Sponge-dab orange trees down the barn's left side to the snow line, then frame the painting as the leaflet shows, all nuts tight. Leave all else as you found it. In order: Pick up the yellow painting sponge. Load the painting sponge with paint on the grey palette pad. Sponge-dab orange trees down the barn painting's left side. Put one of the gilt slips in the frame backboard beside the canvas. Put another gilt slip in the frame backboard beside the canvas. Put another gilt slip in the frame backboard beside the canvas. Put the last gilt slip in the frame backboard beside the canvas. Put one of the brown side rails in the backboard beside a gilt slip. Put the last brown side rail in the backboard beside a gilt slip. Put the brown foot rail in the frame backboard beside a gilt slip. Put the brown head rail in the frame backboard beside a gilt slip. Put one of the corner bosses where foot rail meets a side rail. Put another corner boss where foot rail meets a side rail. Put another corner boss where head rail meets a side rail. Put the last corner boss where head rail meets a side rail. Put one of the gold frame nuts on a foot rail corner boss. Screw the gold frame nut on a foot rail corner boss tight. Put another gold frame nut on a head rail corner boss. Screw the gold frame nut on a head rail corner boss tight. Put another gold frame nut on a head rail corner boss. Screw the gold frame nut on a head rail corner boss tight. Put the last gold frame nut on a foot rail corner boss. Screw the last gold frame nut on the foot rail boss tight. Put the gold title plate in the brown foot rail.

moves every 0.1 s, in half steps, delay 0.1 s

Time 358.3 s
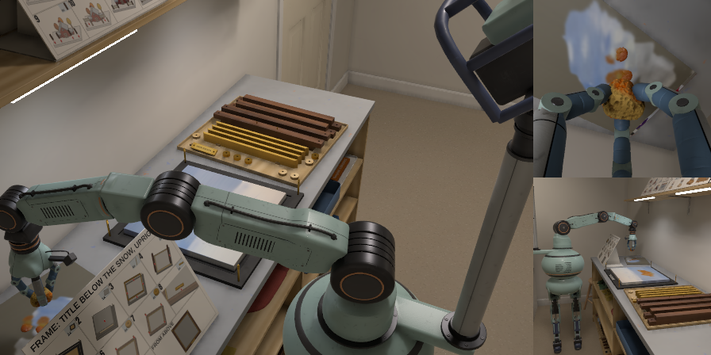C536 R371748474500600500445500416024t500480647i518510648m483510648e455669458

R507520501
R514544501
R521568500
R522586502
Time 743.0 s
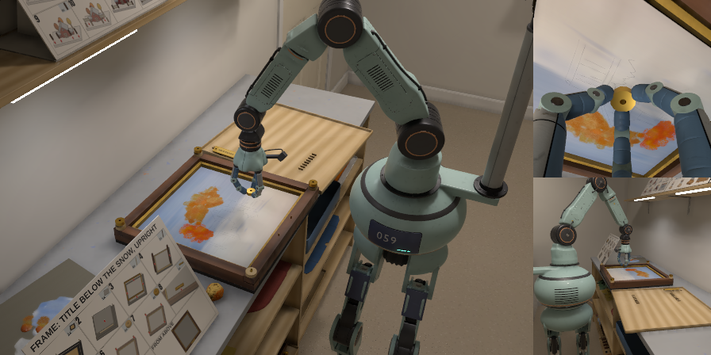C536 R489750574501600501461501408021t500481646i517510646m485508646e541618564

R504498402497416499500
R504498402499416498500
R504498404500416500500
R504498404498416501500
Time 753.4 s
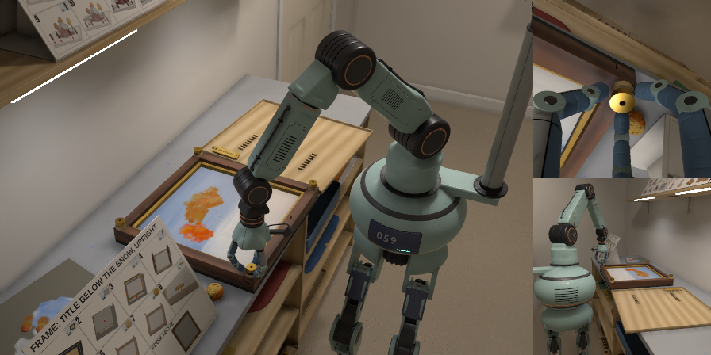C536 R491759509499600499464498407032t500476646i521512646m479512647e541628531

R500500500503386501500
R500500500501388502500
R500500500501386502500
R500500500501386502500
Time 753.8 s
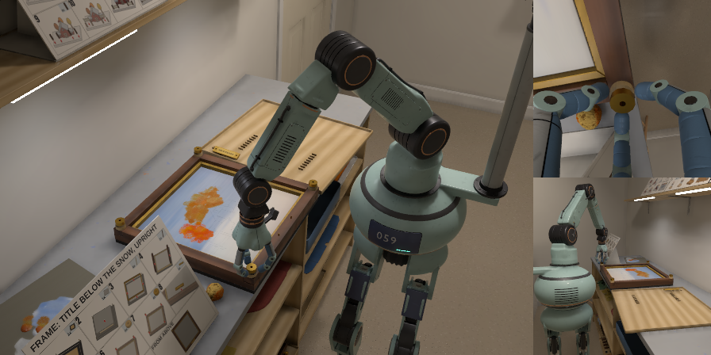C536 R491759509499600499557500418032t500476646i521512646m479512647e540628531

R500500500501386502500
R500500500501386502500
R500500500501386502500
R500500500501416502500
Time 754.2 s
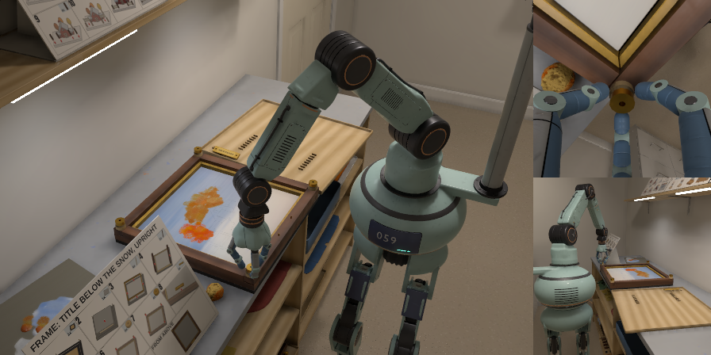C536 R491759509499600499598500481032t500476646i521512646m479512647e540628531

R500500500501464502500
hold
hold
Rt500504500i497498500m504498500
hold
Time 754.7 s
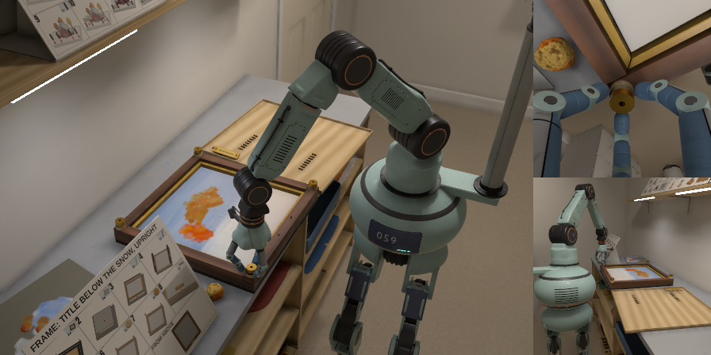C536 R491759509499600499600501508032t500476646i521512646m479512647e541628531

Rt500504500i497498500m504498500
Rt500504501i496498501m501500500
Rt500501500i499500500m502499499
Rt500503498i496498498m506496497
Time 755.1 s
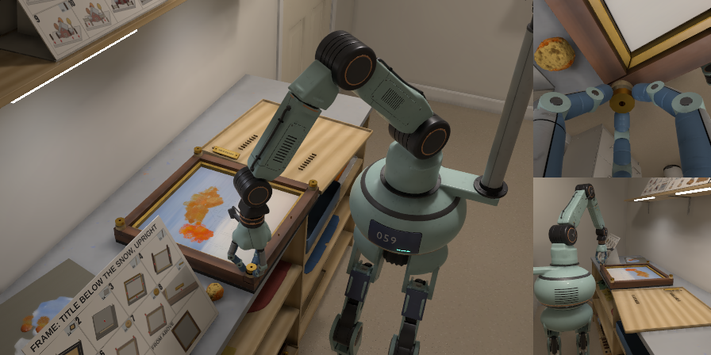C536 R491759509499600499600501507024t500481647i518510646m482510647e541628531

Rt500505497i493496496m510494496
hold
R498500501500510500500t500506498i493496497
R498502501499552498500m509495496
R498504501499594498500t500506497i492496496m510494495
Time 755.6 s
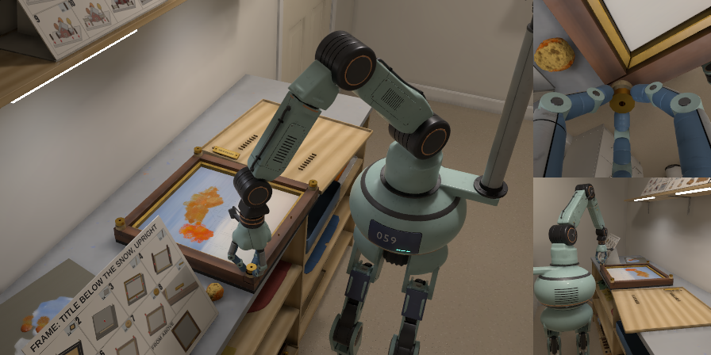C536 R491759509499600499600501504021t500482646i517509646m483510647e540628531

R501504502499614498500t500507497i490495496m511493495
R501502502499616498500t500508497i489494495m512492494
R501502502499614498500
R500502500499616498500i489495495
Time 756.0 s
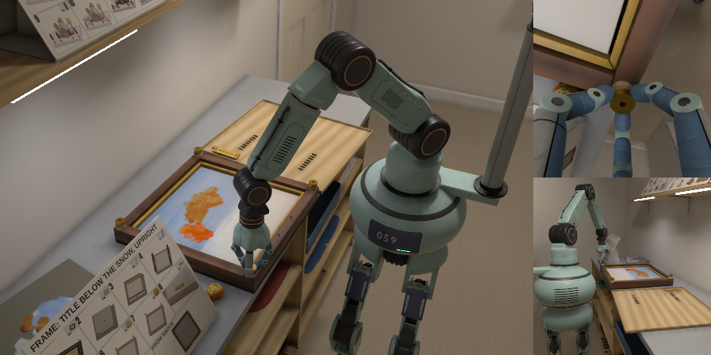C536 R491759509499600499566500425021t500482646i517509646m484510646e540628531

R500502500499616498500m512491494
R500502500499614498500
R500502500499612498500
R500502500497614499500
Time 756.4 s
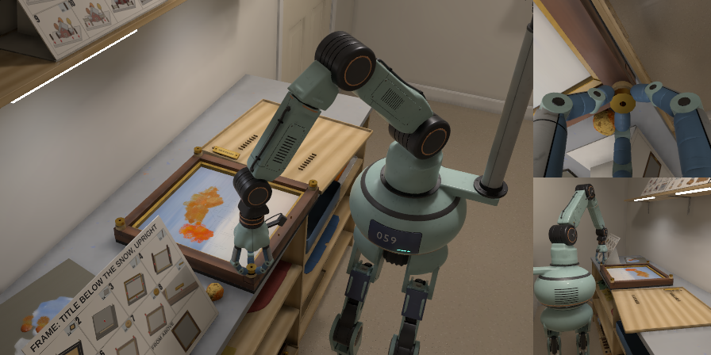C536 R491759509499600499495499400020t500482646i517509646m484510646e540628531

R500502500497616499500
R500502500499614498500
R500502500499612498500
R500502500497614499500
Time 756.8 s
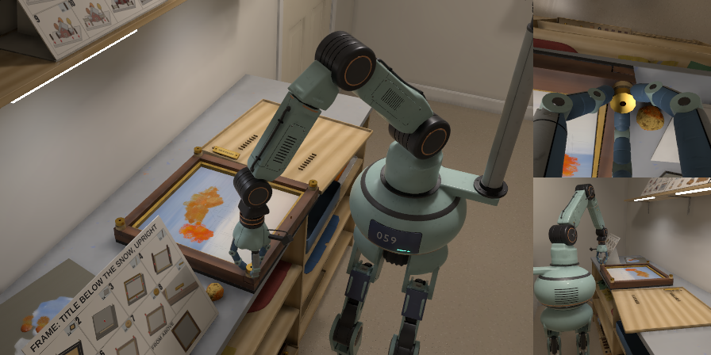C536 R491759509499600500421499439020t500482646i517509646m484509646e540628531

R500502500497616499500
R499502498497616499500
R497502499497614499500t500508496i487496494m511494494
R497502499499612498500
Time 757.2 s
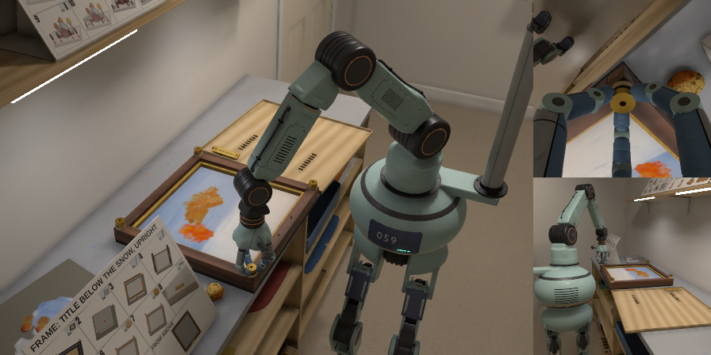C536 R491759509499600499403499523020t500482646i517508646m484508646e540628531

R497502499499616498500
R497502499497614499500
R498502501497614499500
R498502501499614498500
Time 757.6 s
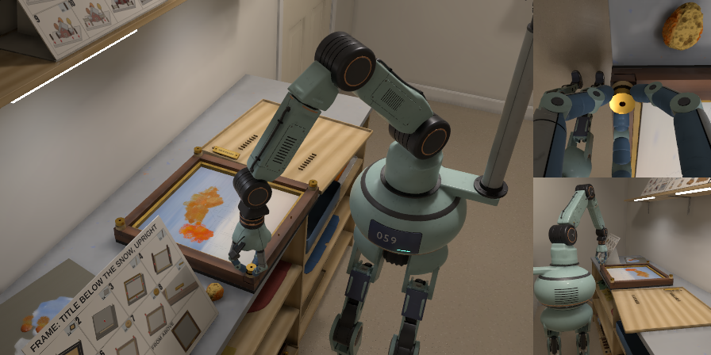C536 R491759509499600499464501593020t500482646i516509646m484508646e540628531

R498502501499614498500
R498500501500614500500i489496495
R498500501500614500500
R498502501497604499500
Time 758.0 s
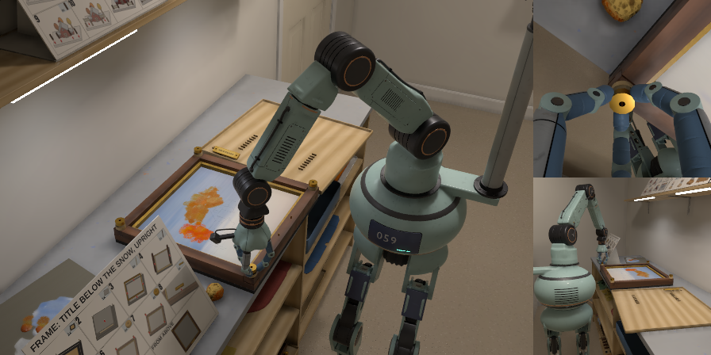C536 R491759509499600499538501592020t500482646i516509645m484508646e540628531

R498502501498560501500
R499500503500520500500
hold
hold
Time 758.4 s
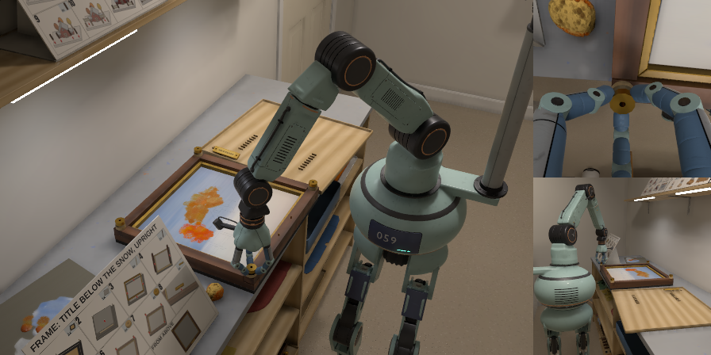C536 R491759509499600499578502563020t500482646i516509645m483508646e540628531

R500500500500500500500
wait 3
Rt500507497i491496496m510496496
Rt500503499i497498499m504498499
Rt500499500i501500500m499500500
Rt500497500i502502500m497501500
Rt500497500i502502500m497502500
hold
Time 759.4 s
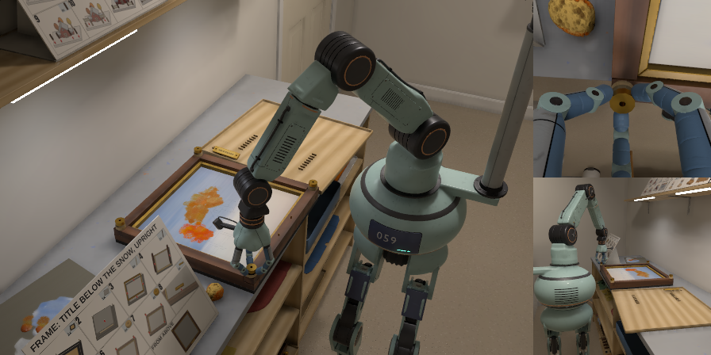C536 R491759509499600499578501563024t500480646i518510646m482509646e540628531

Rt500498500
Rt500498500i501501500m499501500
R500500500500494500500i502501501m499501500
R500500500501456502500t500499501m499501500
R501500502501410502500t500499501
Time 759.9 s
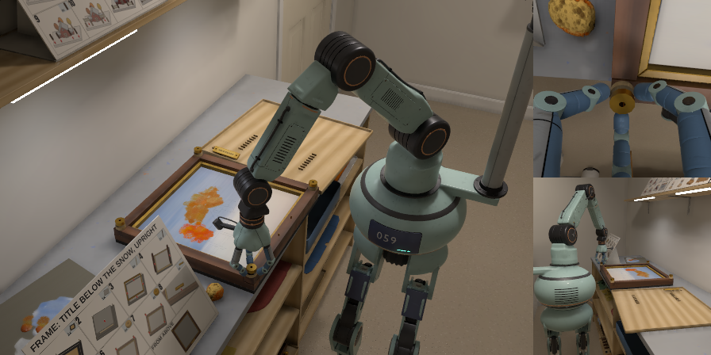C536 R491759509499600499577502564030t500477646i520511646m479511647e540628531

R501500502503390501500m500501500
R498500501503386501500
R500500500501384502500
R500500500501386502500
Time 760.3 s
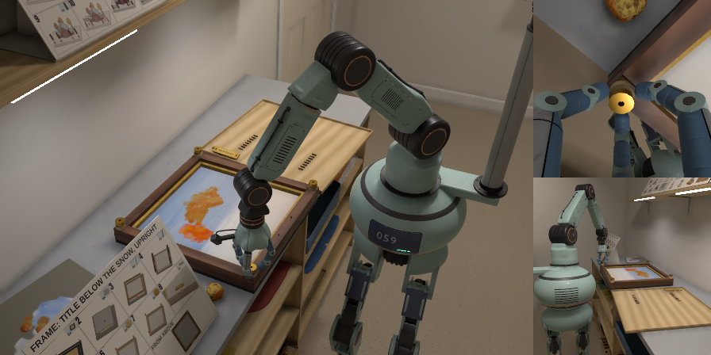C536 R491759509499600499511501599032t500476647i521512647m479512647e540628531

R500500500501386502500
R500502500501388502500
R500500500501384502500
R500500500503386501500
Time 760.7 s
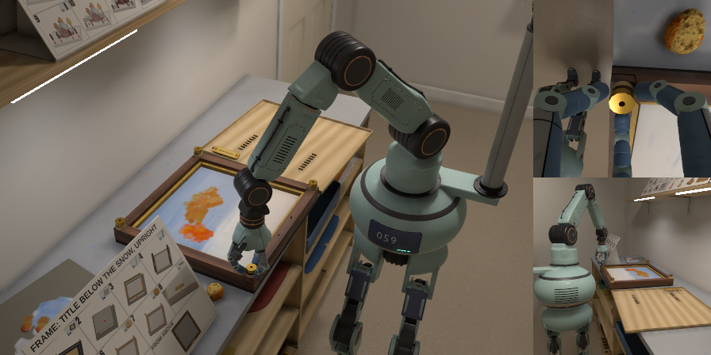C536 R491760509499600499431500572032t500476647i521512647m479512647e540628531

R500500500503386501500
R500500500501386502500
R500500500501386502500
R500500500503386501500
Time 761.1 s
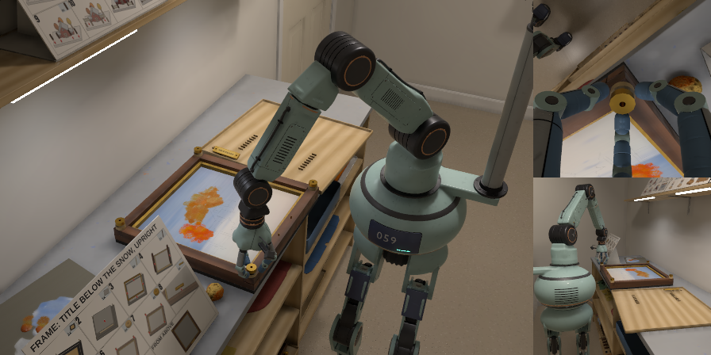C536 R491760509499600499400499493032t500476647i521512647m479512647e540628531

R500500500503384501500
R500500500501388502500
R500500500501386502500
R500500500503386501500
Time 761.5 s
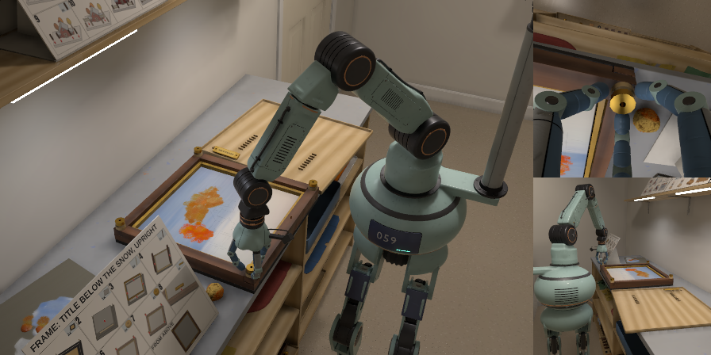C536 R491760509499600499441498419032t500476647i521512647m479512647e540628531

R500500500503386501500
R500500500501386502500
R500500500501386502500
R500500500501386502500
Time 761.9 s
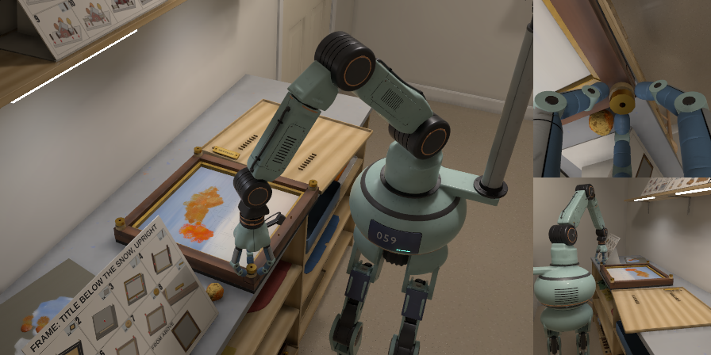C536 R491760509499600499524499403032t500476647i521512647m479512647e540628531

R500500500501386502500
R500500500501386502500
R500500500501386502500
R500500500502390504500
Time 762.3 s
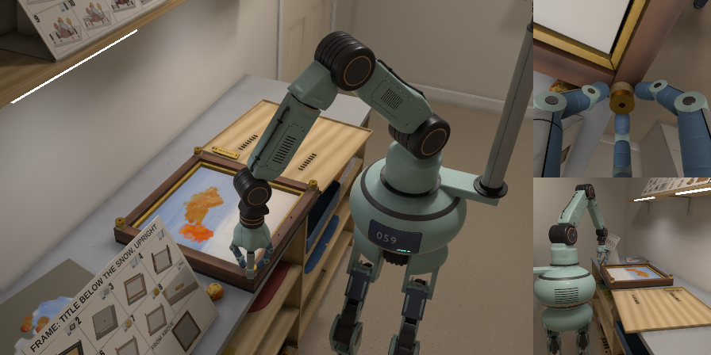C536 R491760509499600499589500455032t500476647i521512647m479512647e540628531

R500500500501430502500
R500500500500474500500
hold
hold
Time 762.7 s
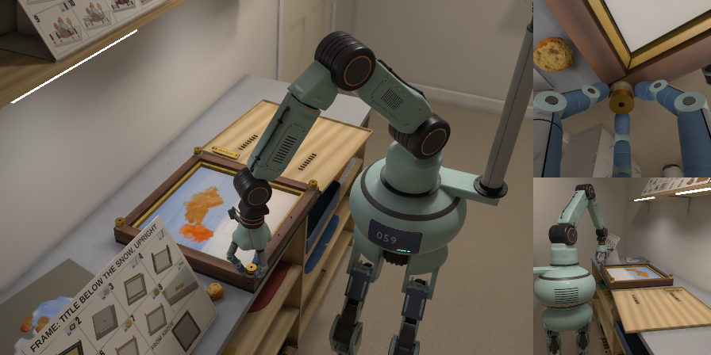C536 R491760509499600499600501508032t500476647i521512647m479512647e540628531

Rt500505500i495498500m504498500
hold
Rt500506500i495497500m504497500
Rt500503499i497498499m503498499
